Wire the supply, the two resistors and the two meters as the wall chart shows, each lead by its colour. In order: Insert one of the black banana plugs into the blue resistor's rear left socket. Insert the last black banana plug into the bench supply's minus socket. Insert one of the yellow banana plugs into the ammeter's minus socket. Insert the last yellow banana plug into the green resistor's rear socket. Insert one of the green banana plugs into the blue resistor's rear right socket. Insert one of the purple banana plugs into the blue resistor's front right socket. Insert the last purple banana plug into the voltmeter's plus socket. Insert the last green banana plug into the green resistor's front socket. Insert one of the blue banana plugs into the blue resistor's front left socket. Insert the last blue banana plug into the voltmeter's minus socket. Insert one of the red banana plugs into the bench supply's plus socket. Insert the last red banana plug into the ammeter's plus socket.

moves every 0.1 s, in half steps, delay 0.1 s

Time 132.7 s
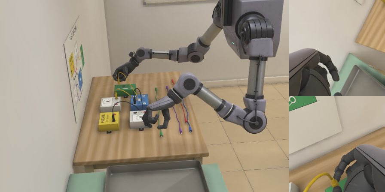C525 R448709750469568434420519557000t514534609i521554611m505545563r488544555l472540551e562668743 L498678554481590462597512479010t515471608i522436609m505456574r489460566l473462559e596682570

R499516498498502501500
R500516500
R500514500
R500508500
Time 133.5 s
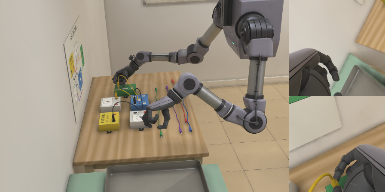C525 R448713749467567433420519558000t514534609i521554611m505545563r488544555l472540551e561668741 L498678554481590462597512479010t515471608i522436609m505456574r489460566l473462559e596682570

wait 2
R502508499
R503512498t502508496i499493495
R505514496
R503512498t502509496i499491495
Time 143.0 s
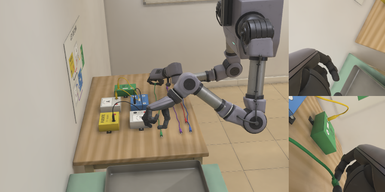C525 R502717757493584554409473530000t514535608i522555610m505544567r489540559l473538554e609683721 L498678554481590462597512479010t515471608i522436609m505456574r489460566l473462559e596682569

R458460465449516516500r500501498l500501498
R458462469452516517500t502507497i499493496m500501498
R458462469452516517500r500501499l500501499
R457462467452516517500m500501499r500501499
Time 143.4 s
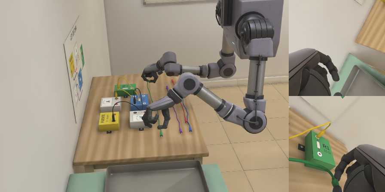C525 R493709749486597522416477550000t514534608i522555610m505544564r488542556l472539551e600684722 L498678554481590462597512479010t515471608i522436609m505456574r489460566l473462559e596682570

R459464466451516518500
R459464466451516518500
R460464468451516518500
R460470465452516517500
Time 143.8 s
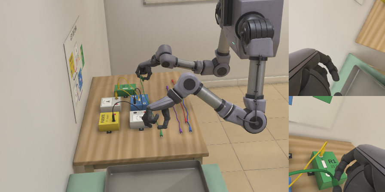C525 R484702740475596489426488566000t514535608i522555610m505545563r488543555l472540551e593683725 L498678554481590462597512479010t515471608i522436609m505456574r489460566l473462559e596682570

R464480460451514515500
R480506457452514517500
R498532461455514517500i499492495
R511542469464512512500t502510496i499491494
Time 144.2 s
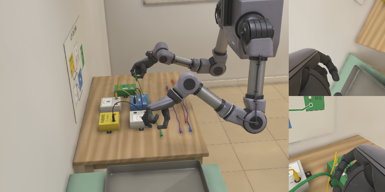C525 R476697731461583460434505575000t514535608i522555610m505545563r488543555l472540551e590683726 L498678554480590462597512479010t515471608i522436609m505456574r489460566l473462559e596682570

R510534477476508508500t502507497i499493496l500501500
R505518486488504504500
R502506496
hold
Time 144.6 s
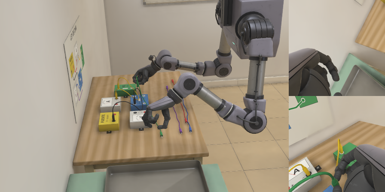C525 R477704725453571448438515577000t514535608i522555610m505545563r488543555l472541551e596683723 L498678554481590462597512479010t515471608i522436609m505456574r489460566l473462559e596682570

R500500500500500500500
R500500500
R499502498
R489510489
R479518476499500498500
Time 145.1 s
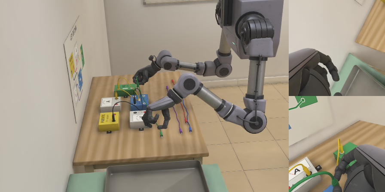C525 R477704725453571448438515577000t514535608i522555610m505545563r488543555l472541551e596683723 L498678554481590462597512479010t515471608i522436609m505456574r489460566l473462559e596682570

R476522473
R481524479499502498500
R490522487
R496520495
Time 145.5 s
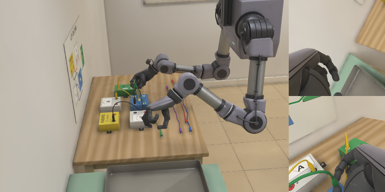C525 R473708720453571447439517577000t514535608i522555610m505545563r488543555l472541551e591685716 L498678554481590462597512479010t515471608i522436609m505456574r489460566l473462559e596682570

R500518500
R501516502
R501512502
hold
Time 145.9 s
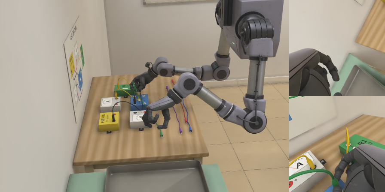C525 R472712719453571448439517577000t514535608i522555610m505545563r488543555l472541551e591685715 L498678554481590462597512479010t515471608i522436609m505456574r489460566l473462559e596682570

hold
hold
hold
hold
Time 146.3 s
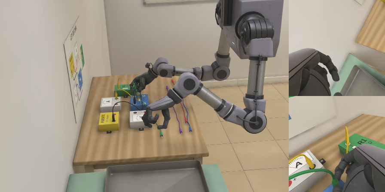C525 R472713720453571448439517578000t514535608i522555610m505545563r488543555l472541551e591685715 L498678554481590462597512479010t515471608i522436609m505456574r489460566l473462559e596682570

hold
R500506497
R502510496
R503512498
R503512498t502508497i499492496
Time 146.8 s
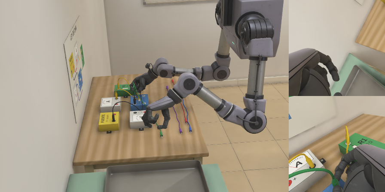C525 R472714719453571448439517578000t515535608i522555610m505545563r488543555l472541551e592685714 L498678554481590462597512479010t515471608i522436609m505456574r489460566l473462559e596682570

R502512499t502509497i499491495
R502510499r500500501
R502504499t502506498i500494496m500500503r500499503l500499502
R502500499t501500499i500501498m500499506r500499505l500499504
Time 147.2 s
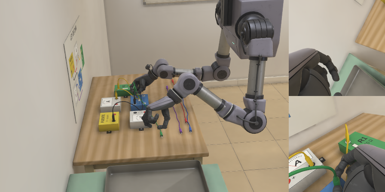C525 R472715719453571448439517578000t515535608i522555610m505545563r488543556l472541551e592685714 L498678554481590462597512479010t515471608i522436609m505456574r489460566l473462559e596682570

R500500500t501496501i501506500m500497509r500497507l501497506
R500498500502498499500t500499501i500502500m500499508r500498507l500499505
R498490501509492495500t500497501i500505500r500499505l500499504
R497482500514486492500t500496500i500505500r500500503
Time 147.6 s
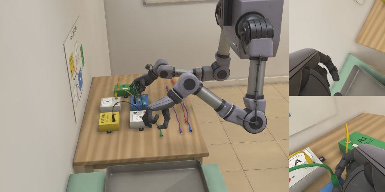C525 R473715719454572448438516577003t515533608i522559610m505543573r489540564l473538557e592685714 L498678554481590462597512479010t515471608i522436609m505456574r489460566l473462559e597682570

R497484500511488494500l500499502
Rm500500501
hold
hold
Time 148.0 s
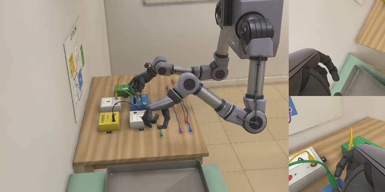C525 R473713719460577450434514574009t515529608i522564610m505543574r489540566l473537560e589685715 L498678554481590462597512479010t515471608i522436609m505456574r489460566l473462559e596682570

hold
hold
R499486496500502497500t500501500i500499500
R498474494499502496500t501503499i500498499
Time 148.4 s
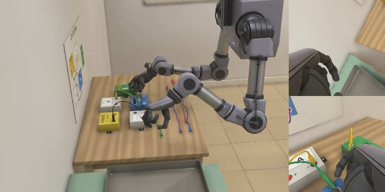C525 R473712719460577450434514574010t515529608i522564610m505543574r489540566l473537560e589685715 L498678554481590462597512479010t515471608i522436609m505456574r489460566l473462559e596682570

R496476495498502497500t501509498i499493497m500500498r500501498l500500498
Rt500503500i500497500m500501500r500501500l500500499
Rt500502501i500497501r500500501l500500501
R500502500i500497501m500500501l500500501
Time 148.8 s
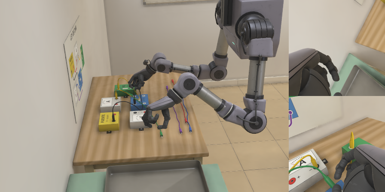C525 R472709719461577450435516575002t516535607i522560609m505544574r489541565l473537559e587684714 L498678554481590462597512479010t515471608i522436609m505456574r489460566l473462559e596682570

Rt500502501i500496501
R500504500t500503500i500495500
Rt500504500i500495500
R500504500t500504500i500495500
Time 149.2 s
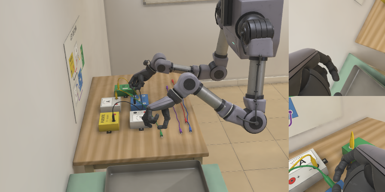C525 R472709718461577450435516575000t516537608i522555610m505544574r489540566l473537560e588684714 L498678554481590462597512479010t515471608i522436609m505456574r489460566l473462559e596682570

R500510500t500504500i500496500
R500514500t500504500
R503516500t500501499i500498499
R503516500t500503498i499495498m500500497r500500497l500500498
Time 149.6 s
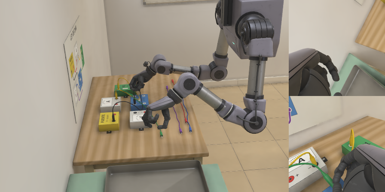C525 R472711718461577450435516575000t516540609i521551610m505544574r489540566l473537560e588685714 L498678554481590462597512479010t515471608i522436609m505456574r489460566l473462559e596682570

R504518499t501509494i499490493l500500497
R504518499t503516490i499485488m500500497r500500497
R504516499t504519488i499483486m500500497r500500497l500500498
R504514499m500500497r500500497l500500498
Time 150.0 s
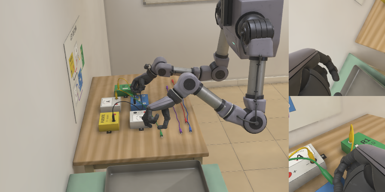C525 R473715718461577450435516575000t514542607i521548608m505544571r489540563l473537557e589685713 L498678554481590462597512479010t515471608i522436609m505456574r489460566l473462559e596682570

R503510498i499484487m500500497r500500497l500500498
Rt506517490m500500497r500500497l500500498
Rt506517490m500500497r500501497l500501498
Rm500500497l500501498
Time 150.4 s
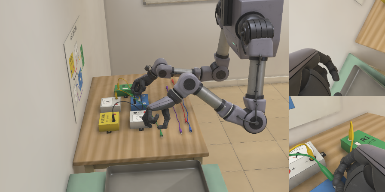C525 R474717718461577450435516575000t512544606i521547608m505544567r489540559l473537554e590685713 L498678554481590462597512479010t515471608i522436609m505456574r489460566l473462559e596682570

Ri499484488m500500497r500501498l500501498
Rt507514492m500501498r500501498l500501498
Rt506512494m500501498
Rr500501499l500501499
Rl500501499
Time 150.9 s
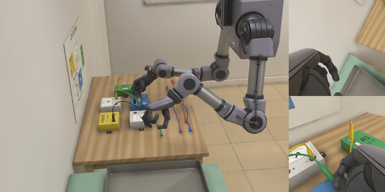C525 R474717718461577450435516575000t512551604i520540604m505545563r488542556l472540551e590685713 L498678554481590462597512479010t515471608i522436609m505456574r489460566l473462559e596682570

Rt506511493r500501500
hold
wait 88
R502492503t506509494i499492493l500500501
R505486506502500496500t504499499i500502499m500499504r500499503l500499503
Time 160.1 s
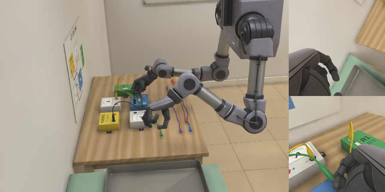C525 R474716718461577450435516575000t512552604i520540604m505545563r488543556l472540551e590685713 L498678554481590462597512479010t515471608i522436609m505456574r489460566l473462559e596682570

R505486506506502488500t503484505i501517504m500498508r500497507l501498507
R501486504509506483500t502478505i502523505m500500507r500499506l500499506
R497486502514508472500t502480505m500500506r500499506l500499505
R495484504516508465500i501513504m500500505r500499504
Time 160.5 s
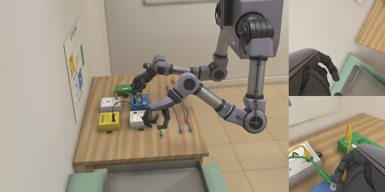C525 R475714720467583455439518577000t513537607i522557608m505544570r489541562l473538557e587685712 L498678554481590462597512479010t515471608i522436609m505456574r489460566l473462559e596682570

R491482505518510461500t502495500r500499503l500499502
R488482504519510460500
R482486503519510460500
R481490502519510460500
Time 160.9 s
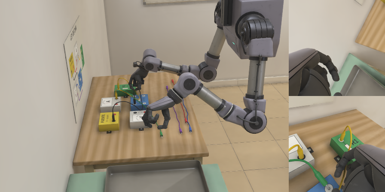C525 R474711721489594468451523584010t515529608i522564610m505543574r489540566l473537560e572682705 L498678554481590462597512479010t515471608i522436609m505456574r489460566l473462559e596682570

R480492500519510460500
R480498497519510460500
R482504493519510460500
R485506491518508464500
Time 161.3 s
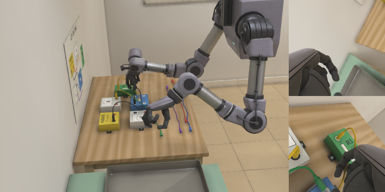C525 R471710722516597481465524591010t515528608i522564610m505543574r489540566l473537560e554674699 L498678554481590462597512479010t515471608i522436609m505456574r489460566l473462559e596682570

R490506493514506472500
R495506496510504480500
hold
R500502500502502496500
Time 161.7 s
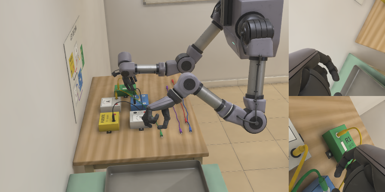C525 R469711721533594489473521594010t515528608i522564610m505543574r489540566l473537560e542665696 L498678554481590462597512479010t515471608i522436609m505456574r489460566l473462559e596682570

hold
hold
R494510495500502500500
R489520489500504497500
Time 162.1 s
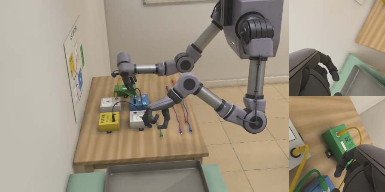C525 R469711721534593489474521594010t515528608i522564610m505543574r489540566l473537560e541664696 L498678554481590462597512479010t515471608i522436609m505456574r489460566l473462559e597682570

R485524484502504496500
R486520485502504496500
hold
R498504497
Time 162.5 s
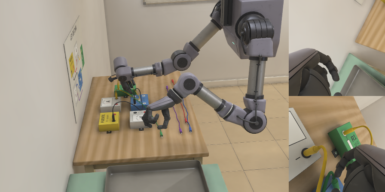C525 R467716718537592489477521595010t515528608i522564610m505543574r489540566l473537560e537660694 L498678554481590462597512479010t515471608i522436609m505456574r489460566l473462559e596682570

hold
R500500500t500504500i500496500
Rt500506500i499495500
Ri500495500
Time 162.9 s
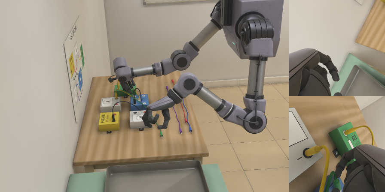C525 R467716717536592489477521595007t515530608i522562610m505543574r489540566l473537560e536659694 L498678554481590462597512479010t515471608i522436609m505456574r489460566l473462559e596682570

Ri499495500
Ri500495500
Rt500497500i500499499
Rt501502498i500497497m500500499r500500499l500500499
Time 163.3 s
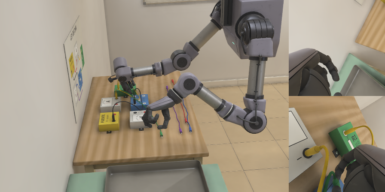C525 R467716718536592489477521595002t515533608i522557610m505543574r489540566l473537560e536659694 L498678554481590462597512479010t515471608i522436609m505456574r489460566l473462559e596682570

Rt501507497i499494496m500500497r500500497l500500497
Rt501509496i499492495
Rm500500497r500500497l500500497
Rt501509497i499491496m500500497r500500497l500500498
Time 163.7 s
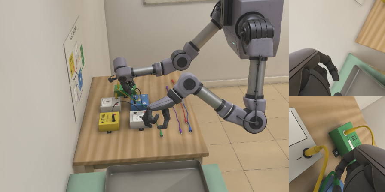C525 R467716718536592489477521595000t515534607i522556608m505543572r489540563l473537557e536659694 L498678554481590462597512479010t515471608i522436609m505456574r489460566l473462559e596682570

Rm500500497l500500498
Rm500500497r500500497l500500498
Ri499490494m500500497l500501498
Rm500500497r500501497l500501498
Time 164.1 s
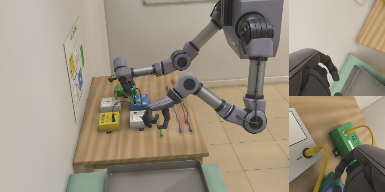C525 R467716718536592489477521595000t514535608i522555609m505543568r489540560l473537554e536659694 L498678554481590462597512479010t515471608i522436609m505456574r489460566l473462559e596682570

hold
Rm500500497r500501498l500501498
hold
hold
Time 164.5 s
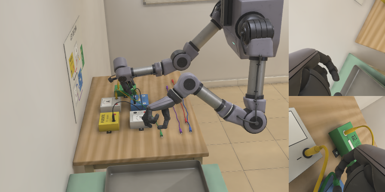C525 R467716718536592489477521595000t514535608i522555609m505543564r488541557l473539552e536659694 L498678554481590462597512479010t515471608i522436609m505456574r489460566l473462559e596682570

R501494502496496511500t503513494i499487491m500502499r500502499l500501499
R504488502490494520500t504515493i499485490
R510488503488492527500t504516492i499484489
R508488501486490531500t504514494i499486491
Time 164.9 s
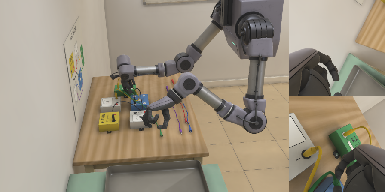C525 R467714718528595485473522594000t514535608i522555609m505545563r488543556l472540551e541664695 L498678554481590462597512479010t515471608i522436609m505456574r489460566l473462559e596682569

R510490503486490534500t504512495i499487492
R512492503484490535500t504514494i499486491
R512494503484490535500t504512495i499487492
R512494503484490535500t503510496i499490494
